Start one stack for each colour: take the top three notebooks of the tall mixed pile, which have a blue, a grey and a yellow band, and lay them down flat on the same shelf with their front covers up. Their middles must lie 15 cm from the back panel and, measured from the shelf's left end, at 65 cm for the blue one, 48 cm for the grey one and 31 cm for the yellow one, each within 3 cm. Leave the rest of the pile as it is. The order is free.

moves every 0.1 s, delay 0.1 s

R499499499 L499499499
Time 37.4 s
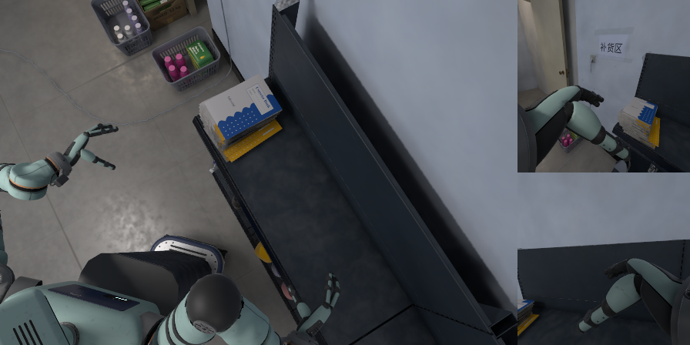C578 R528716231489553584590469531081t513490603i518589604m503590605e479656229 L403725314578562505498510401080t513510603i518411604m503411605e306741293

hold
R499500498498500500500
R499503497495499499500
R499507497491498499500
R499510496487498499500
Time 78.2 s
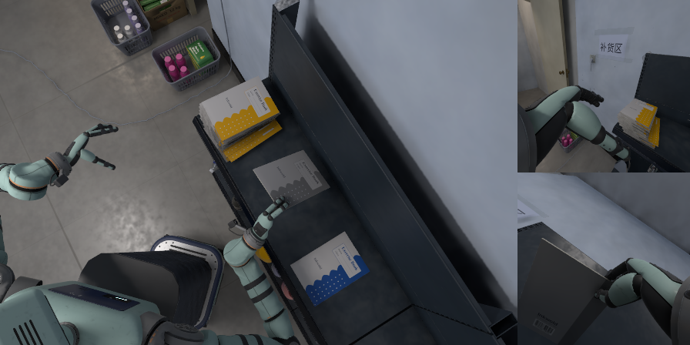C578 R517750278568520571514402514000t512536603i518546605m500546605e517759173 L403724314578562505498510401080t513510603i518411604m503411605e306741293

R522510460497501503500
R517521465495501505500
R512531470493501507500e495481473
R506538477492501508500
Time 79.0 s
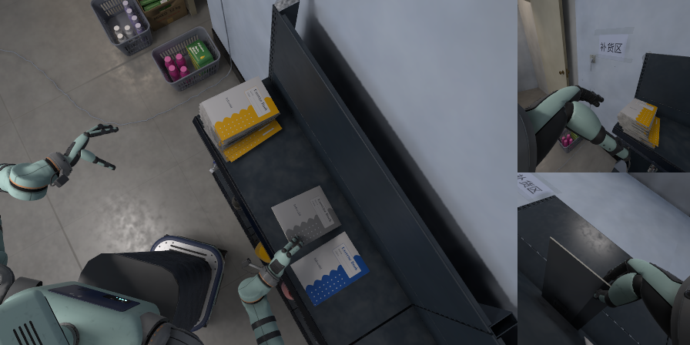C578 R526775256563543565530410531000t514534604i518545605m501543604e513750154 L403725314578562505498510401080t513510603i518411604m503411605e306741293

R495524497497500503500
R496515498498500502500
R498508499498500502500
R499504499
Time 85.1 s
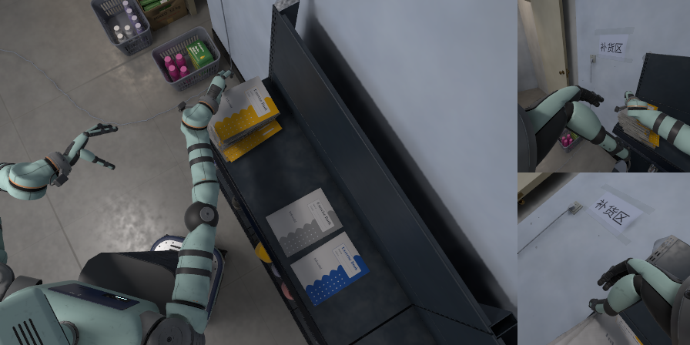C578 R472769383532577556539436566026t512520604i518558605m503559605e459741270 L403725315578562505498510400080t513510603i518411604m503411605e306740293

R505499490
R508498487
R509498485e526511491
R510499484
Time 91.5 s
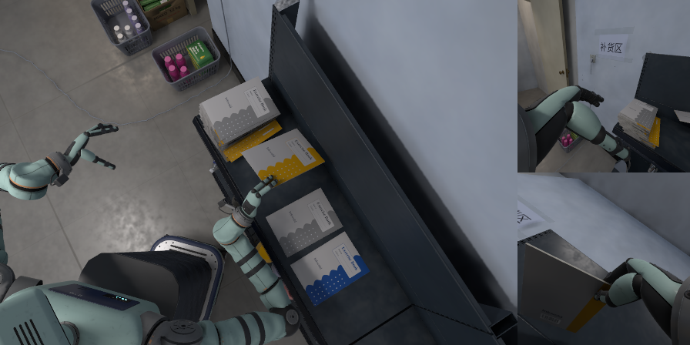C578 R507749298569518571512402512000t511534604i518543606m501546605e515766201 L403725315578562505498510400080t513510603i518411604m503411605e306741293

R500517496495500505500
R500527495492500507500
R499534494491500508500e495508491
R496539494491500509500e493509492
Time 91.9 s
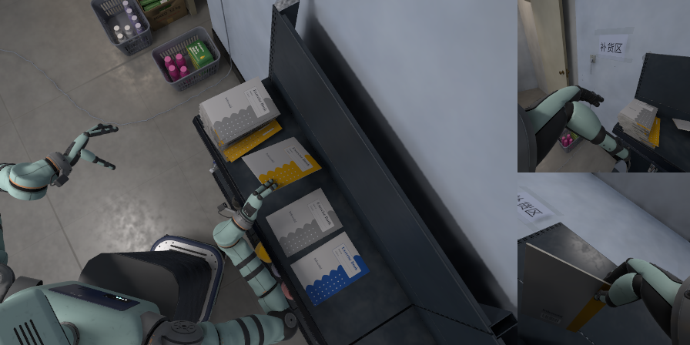C578 R507760296567530569520404521000t511534604i518543606m501546605e514768198 L403725314578562505498510401080t513510603i518411604m503411605e306741293

R494541493492500508500e491512493
R493539494493500507500e491513494
R492536495494500506500e490513496
R493529496495500504500e492510497
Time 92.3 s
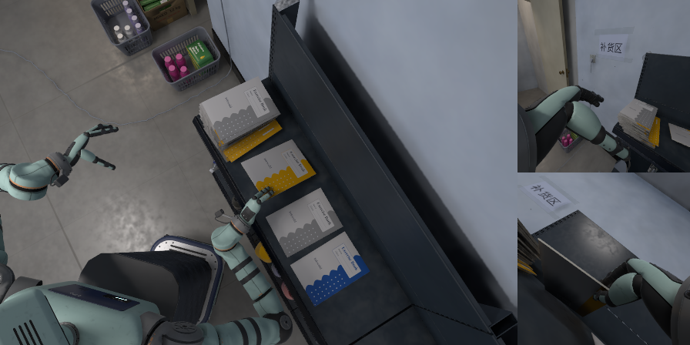C578 R505778294562545564531411532000t512533605i518543606m501543604e511773195 L403725314578562505498510401080t513510603i518411604m503411605e306741293

R495522496497500503500e494507498
R497515498498500502500
R499509499498500502500
hold
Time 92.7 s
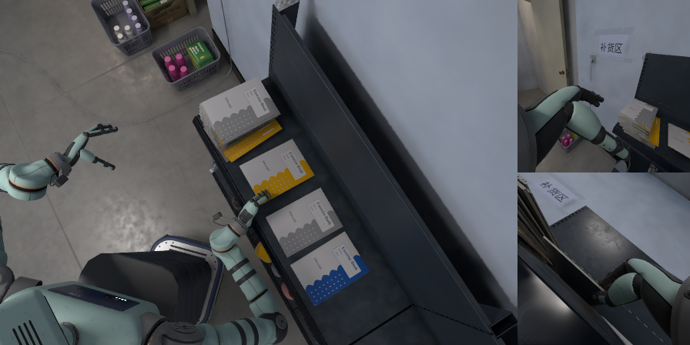C578 R503787293561548563533412534000t513533605i518545606m501545604e507777194 L403725314578562505498510401080t513510603i518411604m503411605e306741293

hold
hold
Rt503531484i498475487
R500499499500500500500
hold
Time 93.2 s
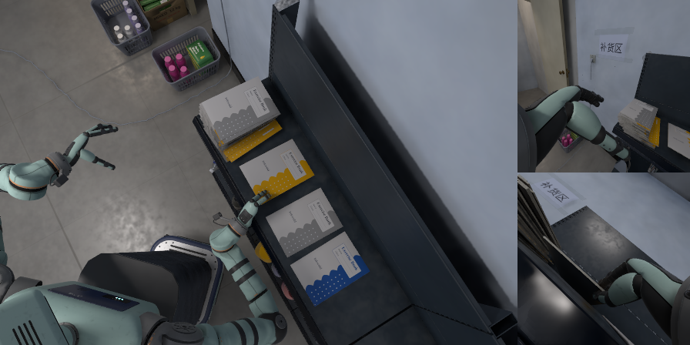C578 R503788293562547563533412534000t513533605i518545606m501545604e507777194 L403725314578562505498510401080t513510603i518411604m503411605e306741293

hold
hold
R500499499500500500500
hold
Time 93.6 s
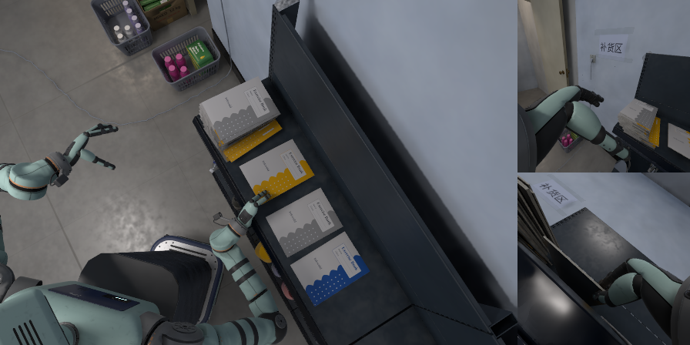C578 R503787293562545563531411533000t513533605i517545606m501545604e507777194 L403725314578562505498510401080t513510603i518411604m503411605e306741293

hold
hold
R500499499498500502500t502529484i498477488
R500499500496500505500t500515494i499488495m502495497
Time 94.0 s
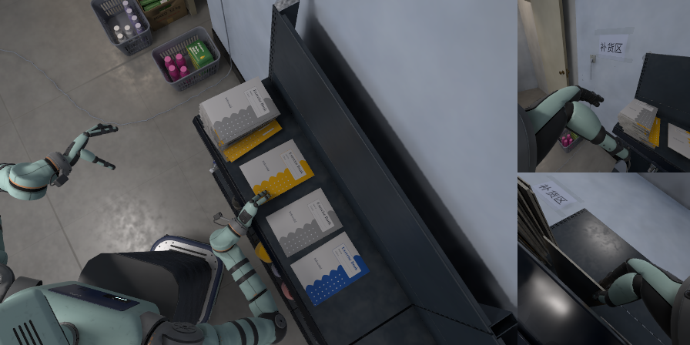C578 R503787293563544564530410532000t513533605i517545606m501544604e507777194 L403725314578562505498510401080t513510603i518411604m503411605e306741293

R501500500493500508500t501500500i499500500m500501500
R501499500492500509500t500499500i500501500
R501497501492500508500t500499500i500501500m499501500
R501496501493500508500t500500499i500500499m500501499
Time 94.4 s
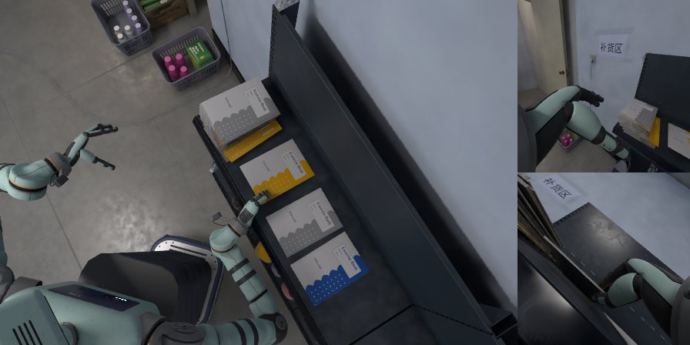C578 R503788293558555560539417540006t513528605i517547607m501547604e508776194 L403725314578562505498510401080t513510603i518411604m503411605e306741293

R499495499493500507500t500500499i500505500m499503499
R493494492493500506500t500496499i500510499m500510501
R488494486495500505500t500492499i501515497m500511502e499501495
R486490484497500503500t500491499i501514496m502508502
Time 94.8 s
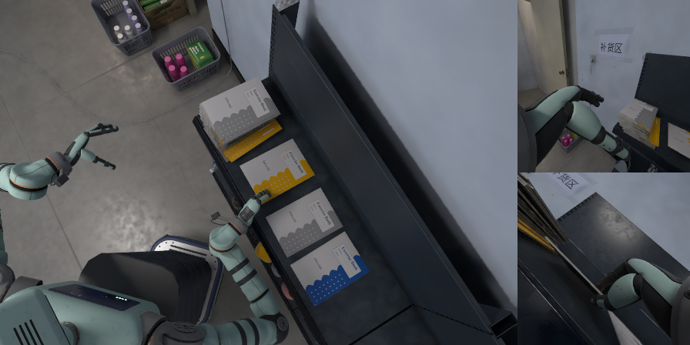C578 R501787291552566553546425548015t513524605i517552607m500552604e508776193 L403725315578562505498510400080t513510603i518411604m503411605e306741293

R486485485i501506498m503504500
R489482489501500499500t500497500i500500501
R493478493502500498500t500502500i500496501
R494474494503500498500
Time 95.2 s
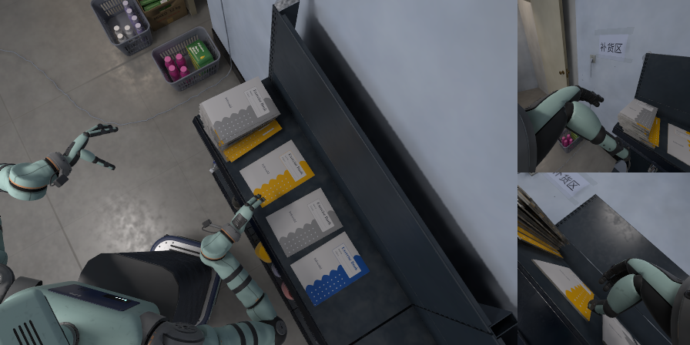C578 R496781286551568553547426549030t513517604i518561605m503558605e507778191 L403725314578562505498510401080t513510603i518411604m503411605e306741293

R493471494503500497500e500500506
R494473494503501497500e501499507
R495477494502500498500
R495482495502500498500
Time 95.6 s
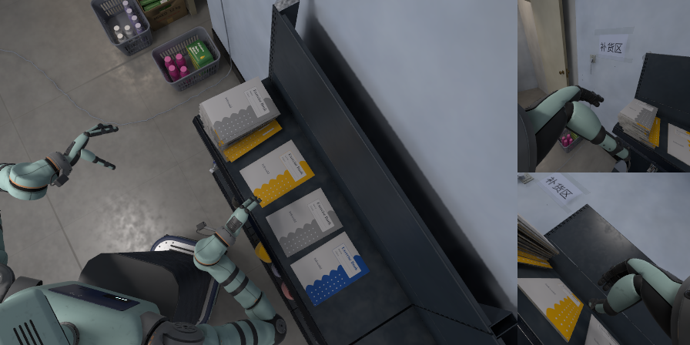C578 R493769283554563555544423545026t513520604i518558605m503558605e507778193 L403725315578562505498510401080t513510603i518411604m503411605e306741293

R496487496
R498492498
hold
hold
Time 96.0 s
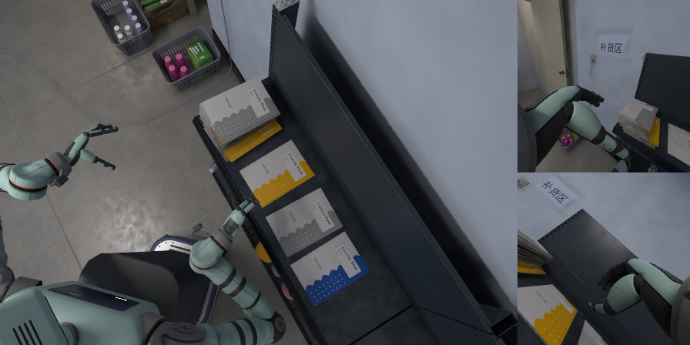C578 R492765282555562556543421544026t513520604i518558605m503558605e506778194 L403725314578562505498510401080t513510603i518411604m503411605e306741293

R500499499
hold
hold
hold
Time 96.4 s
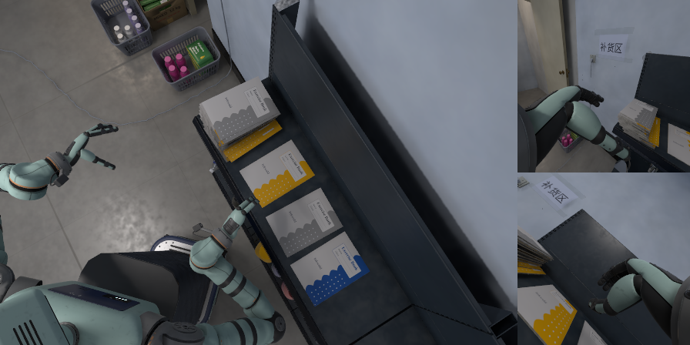C578 R492765283555562556543421544026t513520604i518558605m503558605e506778194 L403725315578562505498510401080t513510603i518411604m503411605e306741293

hold
hold
hold
hold
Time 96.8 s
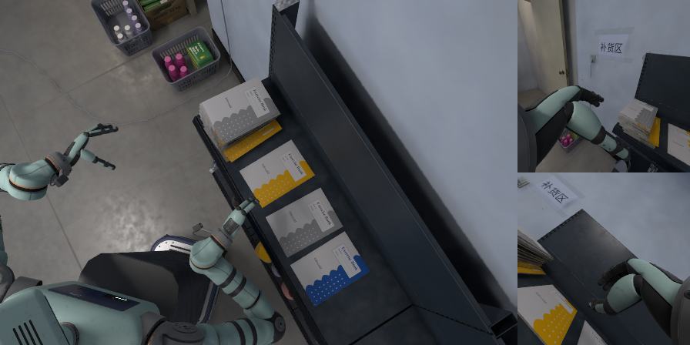C578 R492765283555562556543421544026t513520604i518558605m503558605e506778194 L403725314578562505498510401080t513510603i518411604m503411605e306741293

done
